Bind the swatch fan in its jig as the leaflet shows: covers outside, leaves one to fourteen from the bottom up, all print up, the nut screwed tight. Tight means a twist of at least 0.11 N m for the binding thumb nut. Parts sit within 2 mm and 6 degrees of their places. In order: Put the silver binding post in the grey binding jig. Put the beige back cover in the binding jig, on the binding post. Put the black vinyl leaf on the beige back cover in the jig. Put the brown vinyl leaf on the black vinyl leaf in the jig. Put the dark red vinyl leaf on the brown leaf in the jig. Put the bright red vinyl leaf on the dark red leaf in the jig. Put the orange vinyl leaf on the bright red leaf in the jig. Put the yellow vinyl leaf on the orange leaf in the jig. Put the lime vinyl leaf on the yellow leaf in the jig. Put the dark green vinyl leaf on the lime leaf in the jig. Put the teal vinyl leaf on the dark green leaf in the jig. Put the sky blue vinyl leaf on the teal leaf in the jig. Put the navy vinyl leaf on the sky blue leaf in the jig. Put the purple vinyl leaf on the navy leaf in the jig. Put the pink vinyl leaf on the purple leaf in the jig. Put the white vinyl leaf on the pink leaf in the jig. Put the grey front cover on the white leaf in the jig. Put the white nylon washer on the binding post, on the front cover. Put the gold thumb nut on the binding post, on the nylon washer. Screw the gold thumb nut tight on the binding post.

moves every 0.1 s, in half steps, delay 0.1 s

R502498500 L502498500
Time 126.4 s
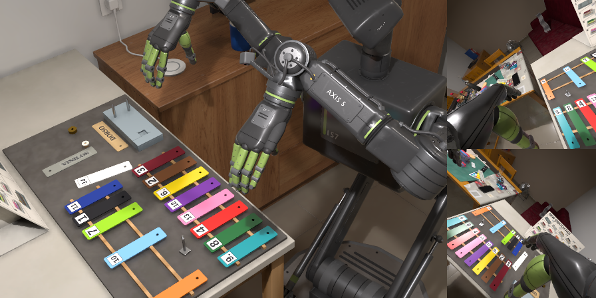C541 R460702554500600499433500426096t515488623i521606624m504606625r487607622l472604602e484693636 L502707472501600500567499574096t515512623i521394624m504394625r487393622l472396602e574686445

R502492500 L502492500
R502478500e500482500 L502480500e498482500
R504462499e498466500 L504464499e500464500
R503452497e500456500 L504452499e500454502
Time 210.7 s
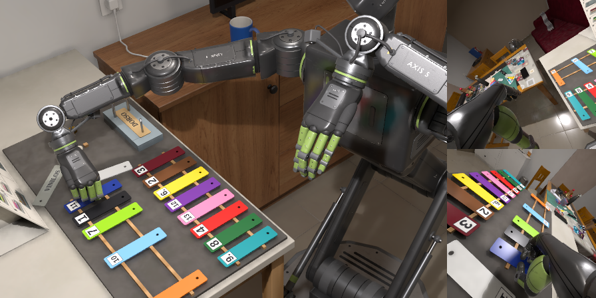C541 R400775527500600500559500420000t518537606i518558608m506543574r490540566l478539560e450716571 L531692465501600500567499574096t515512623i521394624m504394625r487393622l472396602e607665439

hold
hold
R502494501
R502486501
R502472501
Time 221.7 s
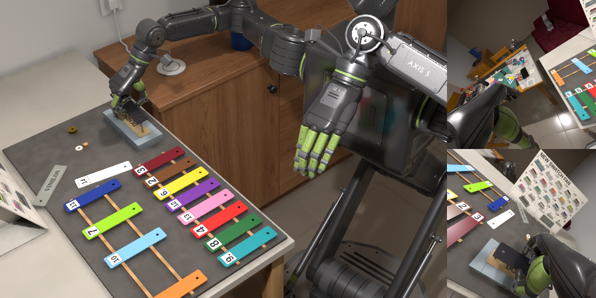C541 R420759592499600499420499440019t517523607i517569609m506544563r490542556l478542551e499722651 L531692465500600500567499574096t515512623i521394624m504394625r487393622l472396602e607665439

R504512499
R502506500
R500502500
R500504500
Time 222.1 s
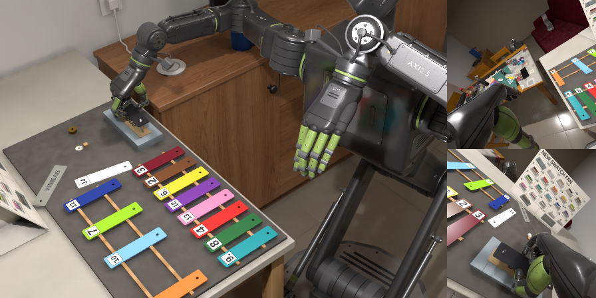C541 R420761593499600499420499440019t517523607i517569609m506544563r490542556l478542551e500722651 L531692465500600500567499574096t515512623i521394624m504394625r487393622l472396602e607665439

R501506498
R501504498
hold
hold
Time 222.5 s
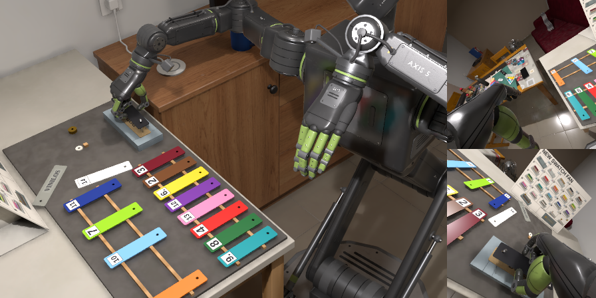C541 R420762592499600499420499440019t517523607i517569609m506544563r490542556l478542551e500722651 L531692465500600500567499574096t515512623i521394624m504394625r487393622l472396602e607665439

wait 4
R502504500
R502510500
R502520500
R502526500
R501526498
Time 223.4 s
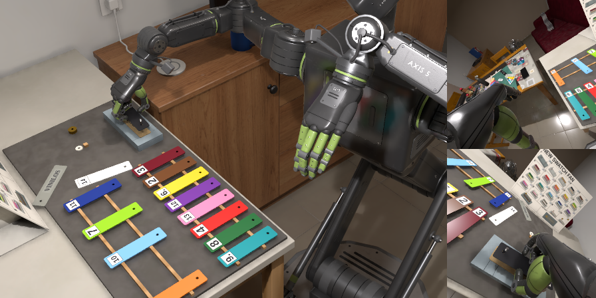C541 R420766593499600499420499440019t517523607i517569609m506544563r490542556l478542551e500722651 L531692465500600500567499574096t515512623i521394624m504394625r487393622l472396602e607665439

R501522498e500508498
R502516500
R502510500
hold
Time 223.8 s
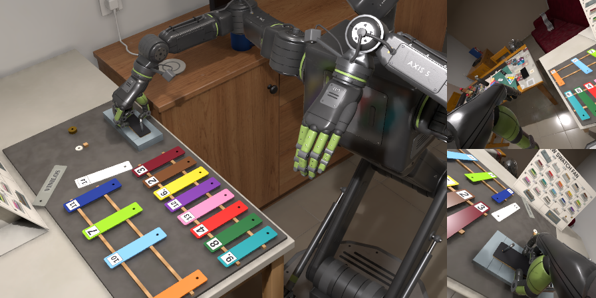C541 R420771592499600499420499440019t517523607i517569609m506544563r490542556l478542551e500723651 L531692465500600500567499574096t515512623i521394624m504394625r487393622l472396602e607665439

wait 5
Rt500503499i501496498
Rt500499500i500499500
Rt500498500i500502500
Rt499495501i499505500
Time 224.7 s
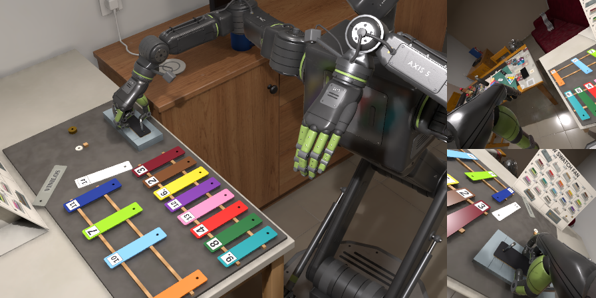C541 R420771592499600499420499440019t517522607i517569609m506544563r490542556l478542551e500723651 L531692465500600500567499574096t515512623i521394624m504394625r487393622l472396602e607665439

Rt499492501i499511499m500499503r500499502l500500501
Rt499495500i499508499m500500506r501497503l500500503
Rm500498507r500499506l500499503
Rm500500506r500499504l501498506
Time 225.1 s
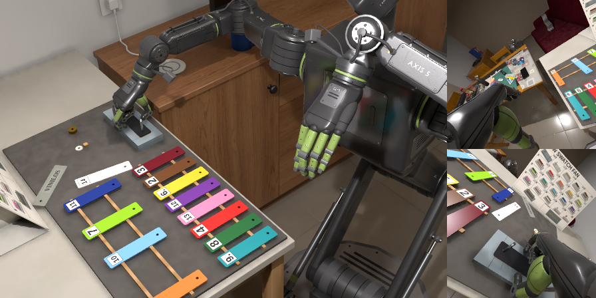C541 R420771592499600499420499440031t516515608i516578608m506544567r490540558l478541553e500723651 L531692465500600500567499574096t515512623i521394624m504394625r487393622l472396602e607665439

Rm500500505r500500503l501499503
Rm500501504r500500502
R502498500r500500502l500500502
Rr500500502
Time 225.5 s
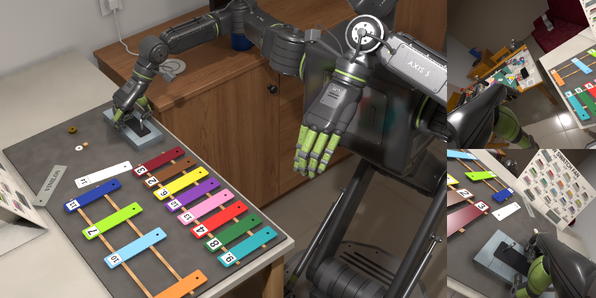C541 R420771593499600499420499440030t516516607i516579608m506544574r490540563l478540557e500723651 L531692465500600500567499574096t515512623i521394624m504394625r487393622l472396602e607665439

R502498500r500500502
Rr500500502l501500501
hold
Rl501499501
hold
R502494500
R502488500502500500500
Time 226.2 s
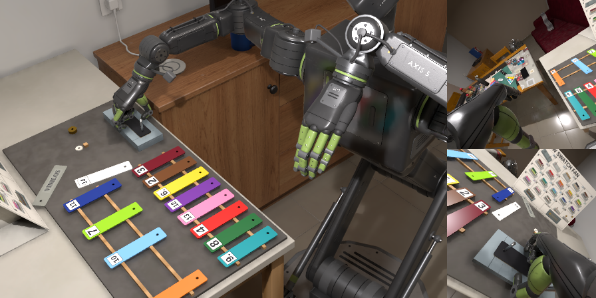C541 R420771593499600499420499440031t516516607i516579608m506544574r490540566l479539560e501723652 L531692465500600500567499574096t515512623i521394624m504394625r487393622l472396602e607665439

R503478495502498500500
R505468488501492498500
R512464481501482498500
R518464473500474500500
